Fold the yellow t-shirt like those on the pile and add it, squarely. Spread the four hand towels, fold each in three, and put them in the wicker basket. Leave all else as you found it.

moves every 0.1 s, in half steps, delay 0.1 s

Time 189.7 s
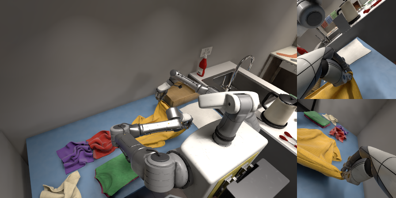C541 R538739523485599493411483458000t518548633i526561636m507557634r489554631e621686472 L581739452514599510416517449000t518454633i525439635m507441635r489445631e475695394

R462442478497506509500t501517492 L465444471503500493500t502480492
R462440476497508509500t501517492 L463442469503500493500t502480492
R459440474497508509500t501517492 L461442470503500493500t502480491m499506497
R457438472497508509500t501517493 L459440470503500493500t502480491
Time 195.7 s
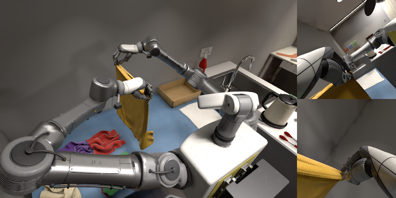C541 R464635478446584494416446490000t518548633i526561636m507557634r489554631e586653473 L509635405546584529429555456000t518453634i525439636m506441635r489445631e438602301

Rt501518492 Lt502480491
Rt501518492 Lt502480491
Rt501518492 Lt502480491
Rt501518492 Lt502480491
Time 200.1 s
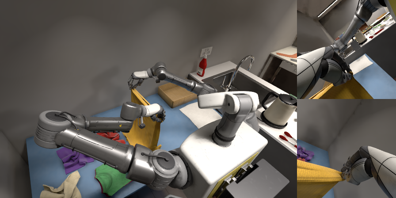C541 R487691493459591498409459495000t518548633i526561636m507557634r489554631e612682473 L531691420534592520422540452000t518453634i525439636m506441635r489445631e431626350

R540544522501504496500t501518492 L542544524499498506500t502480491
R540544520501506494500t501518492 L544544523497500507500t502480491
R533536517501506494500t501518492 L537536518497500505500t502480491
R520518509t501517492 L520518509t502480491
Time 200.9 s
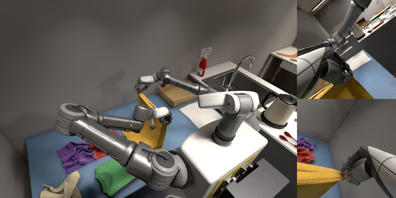C541 R497702498463593500407463499000t518548633i526561636m507557634r489554631e619685472 L541702426530594518420535451000t518453634i525439636m506441635r489445631e435634364

R520520509499504496500t501517492 L520522509499500504500t502480491
R533536517499506494500t501517492 L533538517497500507500t502480491
R540544522499508494500t501518492 L542546522495500509500t502480491
R540544522499508494500t501518492 L542546524495498509500t502480491
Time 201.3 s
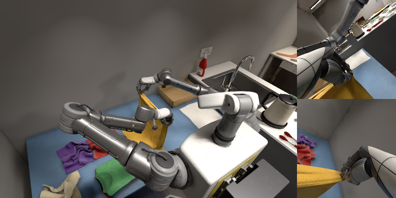C541 R500706500466594500406466501000t518548633i526561636m507557634r489554631e622687472 L544706428528595517419532451000t518453634i525439636m506441635r489445631e438636370

R540544520501510494500t501518492 L542544522497500509500t502480491
R540544520501510494500t501517492 L542544522497500509500t502480491
R540542520501510494500t501517492 L542544522497500507500t502480491
R538542522499510494500t501517492 L540542522495500507500t502480491
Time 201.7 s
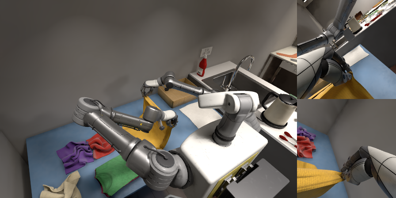C541 R508716505470595502405470508000t518548633i526561636m507557634r489554631e628690470 L553716434522597514418526450000t518453634i525439636m506441635r489445631e446641383

R538544520499510494500t501518492 L540542522495500509500t502480491
R538542520499510494500t501518492 L540542522497500509500t502480491
R538540520501510494500t501518492e514504498 L540542522497500507500t502480491
R536538521501510492500t501517492 L540540522497498507500t502480491
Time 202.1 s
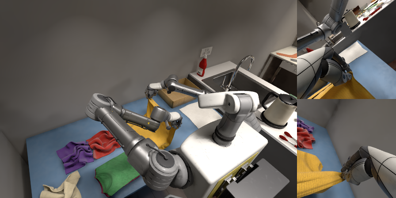C541 R517726511474597503405474515000t518548633i526561636m507557634r489554631e633693468 L561726439516598510416519449000t518453634i525439636m506441635r489445631e456644394

R536538521499512492500t501517492 L540538522497498507500t502480491
R538538520499514492500t501517492 L540538522497500509500t502480491
R538538520499514494500t501517492 L540538522497500509500t502480491
R538536520499514494500t501517493 L542538522497500507500t502480491
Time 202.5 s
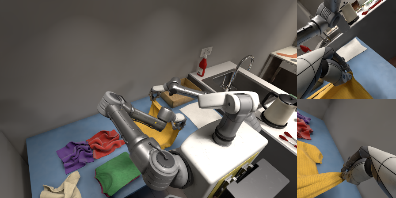C541 R525734516480598504405479523000t518548633i526561636m507557634r489554631e637694467 L569734444511599507416513448000t518453634i525439636m506441635r489445631e468648403

R538538520499514492500t501517493 L540538522497500507500t502480491
R536536521499516492500t501517493 L538536522497500507500t502480491
R535534519499516492500t501517492 L538534520497500507500t502480491
R533534519499514492500t501517492m499495498 L535534519497500509500t502480491
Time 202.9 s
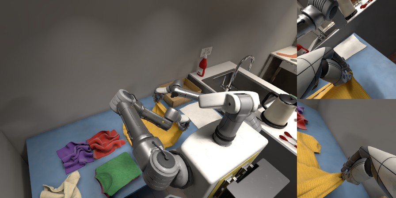C541 R533743521485599505407484533000t518549633i526561636m507557634r489554631e640697465 L577743449506600504415507448000t518453634i525439636m506441635r489445631e481650410

R531534517499514494500t501517492 L535534517497500509500t502480491
R529534516499514494500t501517492 L533534517495500509500t502480491
R527534514499514494500t501518492 L529534516495498509500t502480491
R524530512499512494500t501518492 L527530516497498509500t502480491
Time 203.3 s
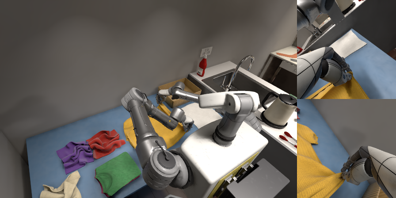C541 R540751525490599505411489543000t518548633i526561636m506557635r489554631e641700463 L585751453500600500415500448000t518453634i525439636m506441635r489445631e495651415

R522530511499512496500t501518492 L525530514497500509500t502480491
R520530511497510496500t501518492 L524530512495500509500t502480491
R520530509497510496500t501518492 L524530510495500509500t502480491
R517526507499510496500t501518492 L520526509495500509500t502480491e568500506
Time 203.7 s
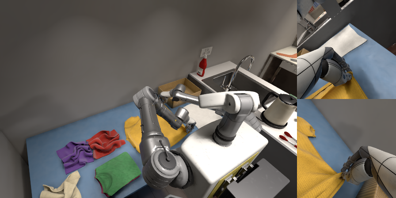C541 R546758528494600503414493551000t518548633i526561636m506557635r489554631e641702462 L590758457494600496415493448000t518453634i525439636m506441635r489445631e509650418

R513520506500508498500t501518492 L515520508497500509500t502480491e555500501
R507512503502506498500t501518492 L509512503499500506500t502480491e541502502
Rt501518492 L504504499t502480491
Rt501518492 L502500498500500500500t502480491
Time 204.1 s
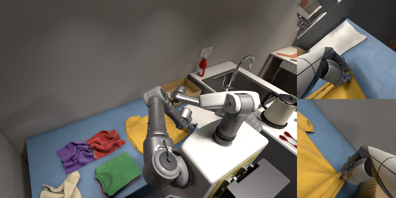C541 R549763530495600503417495556000t518548633i526561636m506557635r489554631e641704460 L593763459488599493416486448000t518453634i525439636m506441635r489445631e520650419

R500496498500500500500t501518492 L499498496t502480491
R500498498t501518492 Lt502480491
Rt501518492 Lt502480491
Rt501518492 Lt502480491
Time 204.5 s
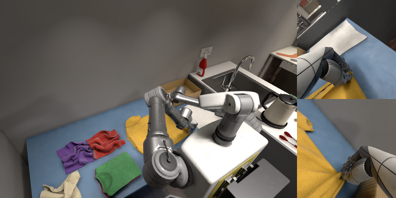C541 R549763530496600503418495556000t518548633i526561636m506557635r489554631e640705460 L593763459488599493416486448000t518453634i525439636m506441635r489445631e521650419

Rt501517493 L499500496t502481492
R502502498t500510496i498490496m501498499r500502500 L501502496t501488495i499510496m500504498r500498501
R502506498t499498500i499496498m501502500r500506500 L502506498502498498500t499500499i500504499m501500500r500495501
R502510498t498489501i499502499m501507500r500509500 L504510497503498495500t499509501i500498500m501495501r500491500e479536497
R502510500t498491502i499499500m500504501r500506500 L504510497503500495500t499507501i499500500m501497501r500495500e475540496
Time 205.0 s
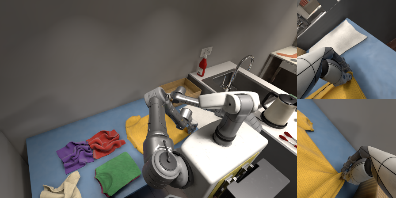C541 R549764530496600503418495556000t518548633i526561636m506557635r489556631e640705460 L594764459488599493416487448000t518454634i525439636m506441635r489443632e520651419

Rt498489501i499504500m500506500r500506500 L504506497503500495500t498509501i499495500m500494501r500494500e483532497
R501500496t499495500i500502500m500503500 L502500500t499503500i500498500m500498500r500499500e485524496
R501496496498502500500t499495500i500506500m500505500r500506500 L504496499502500498500t499504500i500495500m500496500r500496500e487518496
Rt500499500i500502500m500501500r500502500 L504498499501502496500t500501500i500499500m500499500r500499500e491518497
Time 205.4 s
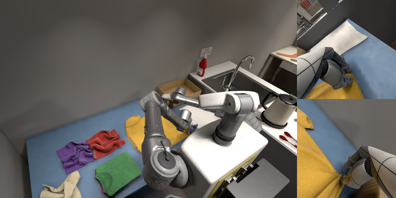C541 R549766531496600503418495556011t516536634i524563635m506564635r489564631e640705460 L595766460491599495416490447012t516464635i525436636m507436636r489436631e515658418

R499496496500502500500t500497500i500504500m500504500r500504500 L504498499503500495500t499504500i500496500m500496500r500495500e491520497
R499496496500502498500m500502500 L502496500t500501500i500499500m500499500r500498500e491520497
R499496496500504498500t499495500i500506500m500506500r500505500 L502496498502500498500t499504500i500495500m500496500r500495500e489520496
R499492496500504498500t499493500i500508500m500507500r500507500 L500494498503500495500t499506500i500493500m500493500r500493500e485520496
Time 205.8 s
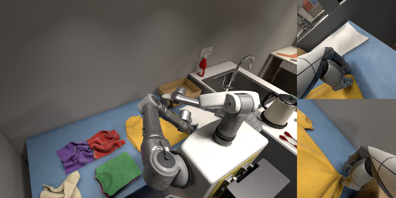C541 R550766531496600502418496558018t516533634i525567635m507568635r489568631e640705460 L596766460494600496415493447017t516466634i525433636m507433636r489432631e512662417

R499484496500504498500t499493500i500508500m500508500r500508500 L500484498503500495500t498510500i500490500m500490500r500490500e479514495
R499470494498506498500t499495500 L496470499503498495500e471510494
R500450490497508496500 L492450499503496493500e458504492
R502436486497508496500 L488436500503496493500e457490495
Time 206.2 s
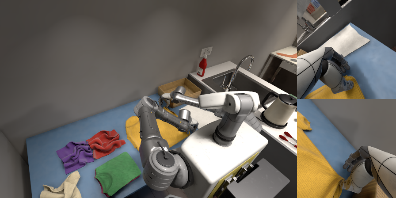C541 R549763530497600501421497561034t515526634i525576635m507576635r489577631e640705460 L596762461497600498416496447035t514475635i525424636m507424636r489423631e507666416

R504432485497508496500 L488438500503496495500e469476499
R509434482497506496500 L486446500502496500500e482468503
R519438479497504496500 L484454499500494500500e484468502
R528440473495504497500 L479460497500494500500
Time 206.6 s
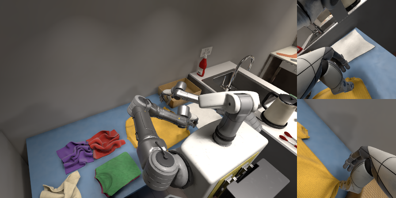C541 R551750527500600500424500565035t514525634i525577635m507577635r489577631e644700462 L593750462500600500417500444038t514476634i525423636m507422636r489422631e499662415

R535438468495504495500 L473460496500494500500
R545438463495504495500 L468464493500492500500
R554438459 L464466491500492500500
R564438454495502497500 L462468492500492500500
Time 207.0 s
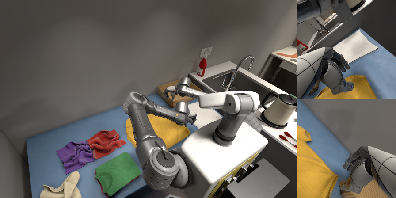C541 R558737521503600498426503568035t514525634i525577635m507577635r489577631e653695462 L588742461500600501420500440038t514476634i525423636m507422636r489422631e492657414

R571436450495502495500 L458472490500492500500
R571442450495502495500 L458478488500492500500
R560452458495500497500 L464482489498494500500
R544466469495500497500 L475488494498496500500
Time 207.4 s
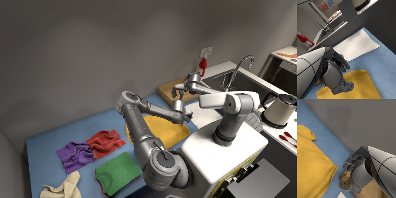C541 R573725512505600496428506569035t514525634i525577635m507577635r489577631e668687459 L580737460500600501424501435038t514476634i525423636m507422636r489422631e484654411

R524482484 L487494496
L495498497500498500500
hold
hold
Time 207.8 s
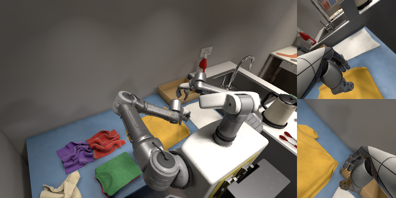C541 R579720508506600494428508569035t514525634i525577635m507577635r489577631e674682457 L576735459500600500426500433038t514476634i525423636m507422636r489422631e481653410

L499498496
L495494495500498498500
L483484495499494496500e476508488
L465474493497490492500e456530475
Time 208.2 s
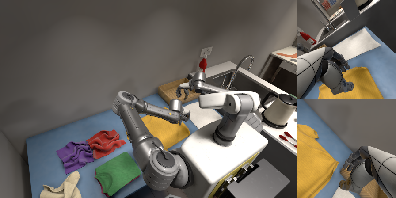C541 R579720508506600494428509569035t514525634i525577635m507577635r489577631e674682457 L576734459501600500426501432038t514476634i525423636m507422636r489422631e478654409

L442466489494484489500e428548455
L416458483494480487500e411560435
L389456475492478489500e399572413
R499496496 L361456465493476493500e395580389
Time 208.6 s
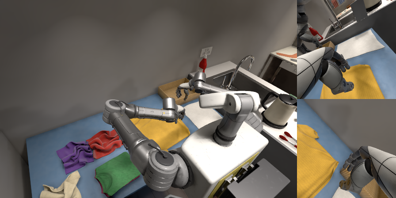C541 R579720508506600494428509569035t514525634i525577635m507577635r489577631e674682457 L562727457509600497435504424038t514476634i525423636m507422636r489422631e460666395

L338464449491476497500e399576370
L323472431492478503500e406566353
L318480413491480509500e419554345
L324488398490482514500e435538344
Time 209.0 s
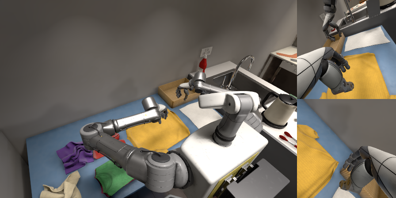C541 R579720508506600494428509569035t514525634i525577635m507577635r489577631e674682457 L533720447512599495448502415038t514476634i525422636m507422636r489422631e444678373

L343492389489486518500e451522354
L367494389487490522500e464510372
L393494401487494522500e473500393
L423496421489496518500e484494424
